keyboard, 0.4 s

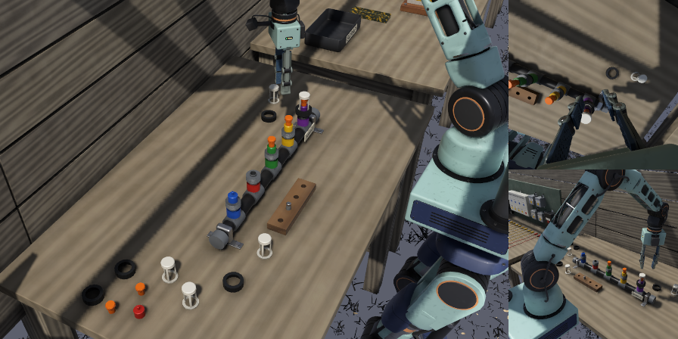R 68 832 1327, 0 100 0, -22 0 98, 44. Base. Camera 1004, -1 65 76, 100 1 0

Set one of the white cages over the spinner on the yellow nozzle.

> a10 f23 w85
